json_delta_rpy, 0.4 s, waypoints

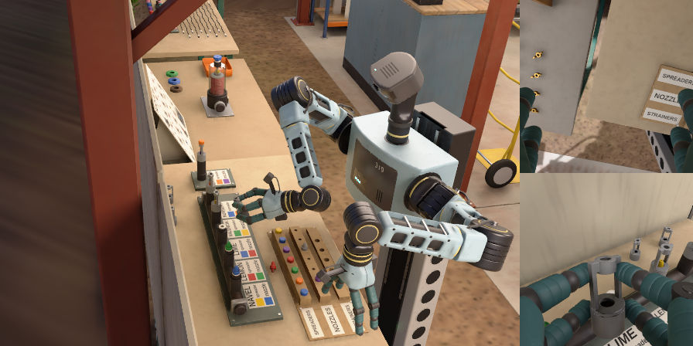R 487 -85 1071, 65 -66 -37, -71 -70 0, 13, tips 18 -15 130, 19 14 129, -19 21 131, -19 -18 130. L 462 402 1126, 0 0 -100, 0 -100 0, 112, tips 19 66 131, 19 -66 131, -19 -66 131, -19 66 131. Base. Camera 1113 1166 2076, -40 -74 -54, -89 45 5

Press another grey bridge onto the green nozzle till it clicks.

{"right": {"position": {"x": 45.9, "y": 42.3, "z": 10.2}, "rotation": {"roll": -10.0, "pitch": -10.2, "yaw": 13.2}, "grip": 0.00, "thumb": {"thumb_x": 1.0, "thumb_y": 3.0, "thumb_z": -1.0}, "index": {"index_x": 0.0, "index_y": -4.1, "index_z": -0.7}, "middle": {"middle_x": 0.0, "middle_y": -16.4, "middle_z": -6.0}, "ring": {"ring_x": 0.0, "ring_y": 12.5, "ring_z": -4.0}}, "left": {"position": {"x": 0.0, "y": -1.0, "z": 0.4}}, "base": {"forward": 0.0, "left": -0.1, "turn_left": 0.0}}
